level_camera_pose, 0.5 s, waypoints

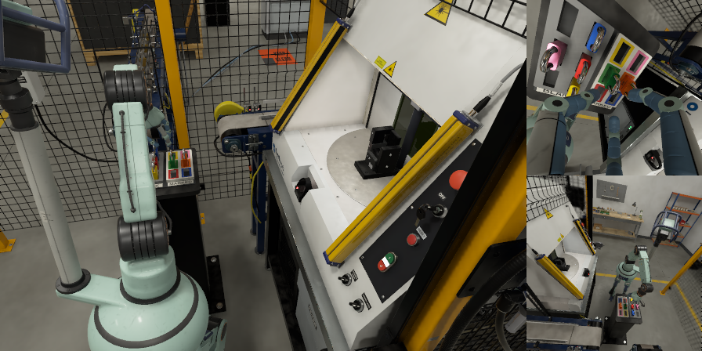R -375 788 1141, 28 96 5, 94 -28 20, 47, tips 0 -32 147, 28 16 146, -27 16 147. Base. Camera 929, 1 64 77, 100 -2 0
R406697535528596505594472520047t500500500i500500500m500500500 B500500500

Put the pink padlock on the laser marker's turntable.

R381693530538592508590461519047t500501500i500500501
